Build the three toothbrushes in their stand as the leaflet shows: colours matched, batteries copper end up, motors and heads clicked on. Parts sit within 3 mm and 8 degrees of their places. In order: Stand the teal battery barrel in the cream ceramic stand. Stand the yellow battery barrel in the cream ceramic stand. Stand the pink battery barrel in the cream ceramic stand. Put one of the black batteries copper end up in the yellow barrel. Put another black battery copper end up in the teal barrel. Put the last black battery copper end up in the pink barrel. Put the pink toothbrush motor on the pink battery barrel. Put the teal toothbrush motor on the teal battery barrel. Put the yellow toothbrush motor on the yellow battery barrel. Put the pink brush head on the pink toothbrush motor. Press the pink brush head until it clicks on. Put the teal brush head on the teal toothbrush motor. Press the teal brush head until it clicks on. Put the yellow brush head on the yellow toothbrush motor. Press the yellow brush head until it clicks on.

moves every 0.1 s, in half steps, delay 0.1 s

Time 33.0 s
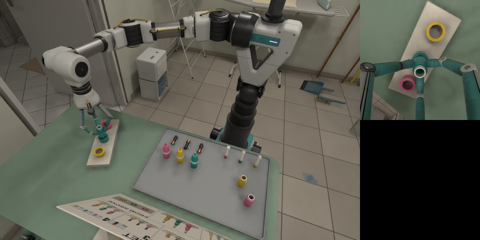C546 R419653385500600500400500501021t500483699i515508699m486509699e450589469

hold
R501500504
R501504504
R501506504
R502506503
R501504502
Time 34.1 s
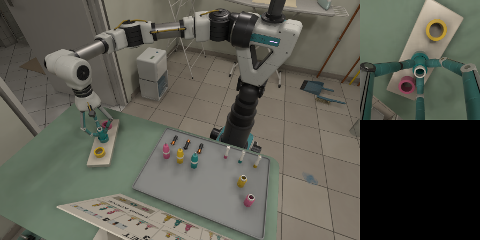C546 R419657385500600500400500502021t500483699i515508699m486509699e450590469

R504522502
R504520502i484492494m515491494
R503512500
R503506500
hold
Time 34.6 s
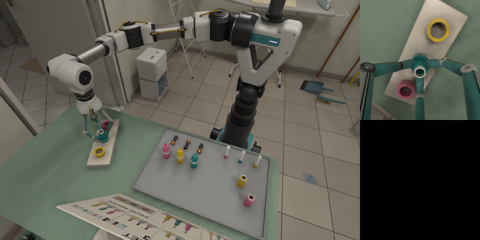C546 R419661385500600500400500502021t500483699i514509699m485508699e450591469

hold
Ri486490494m516492494
hold
Rt500505498i493495497m508496497
Rt500501500i500501500m499500500
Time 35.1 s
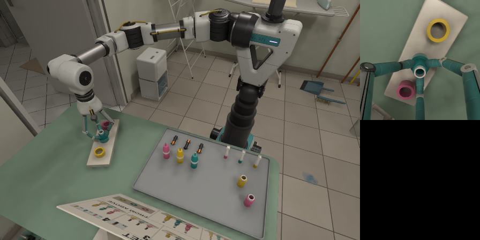C546 R419661385500600500400500502022t500483699i515509699m485509699e450591469

R503496500t500499500i500501500
Rt500498500i501501500m499500500
Rt500498500i501501500m498501500
Rt500498500i502501500m498501500
Rt500492500i507504500m493504500
Ri507504500m493504500
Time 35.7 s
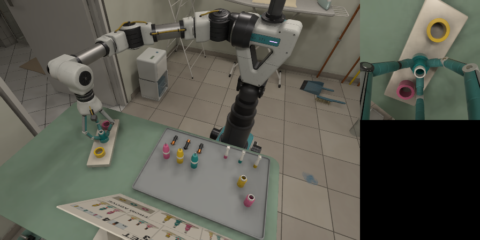C546 R419661385500600500400500502029t500479699i517511699m482510699e450591469

hold
Ri502501500
Ri501500500
Rt500499500
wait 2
R504466502
R506438501497500502500
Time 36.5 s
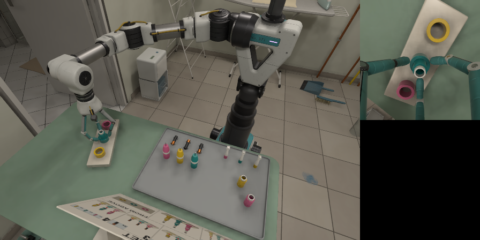C546 R419661385500600500400500501044t500472699i524514699m475514699e450591469

R520414497485500509500e497472535
R543410494471500515500e499472570
R571422487461500518500
R594440480455500520500
R612460474452498517500
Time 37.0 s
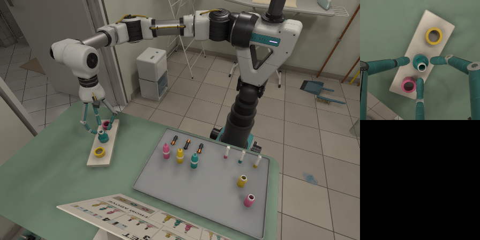C546 R425646383491598485400492502044t500472699i524514699m475514699e450586482

R621472469451498515500
R628480466450496511500
R634486464451496505500
R639492460452496500500
R640492459455494494500
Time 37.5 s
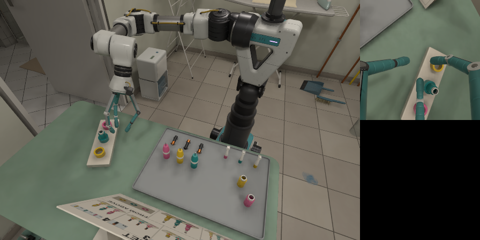C546 R449641374483587453402483506044t500472699i524514699m475514699e452586497

R642496458460494491500
R641496456466492486500
R640498455474490482500e496510478
R638498453480490480500
R637498451488490479500
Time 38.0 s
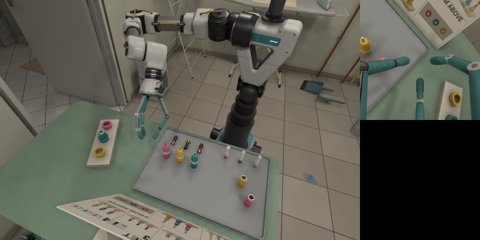C546 R477639364491573433400492504044t500472699i524514699m475514699e452589495

R637498449497490477500
R637498449507490477500
R636498447514490479500
R638498446524492482500e500518348
R639498445530492484500e513510328
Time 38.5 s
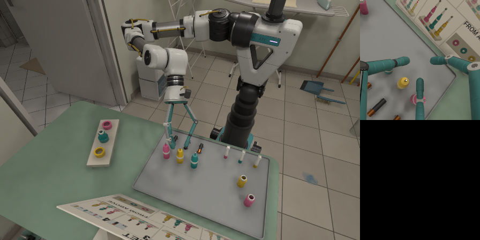C546 R505639354507574434400508498044t500472699i524514699m475514699e450594471

R638500443537494489500e529500310
R638502443542494492500e547494301
R637504444547496499500e568484295
R635506445550496502500e586478301
R629510448549498507500
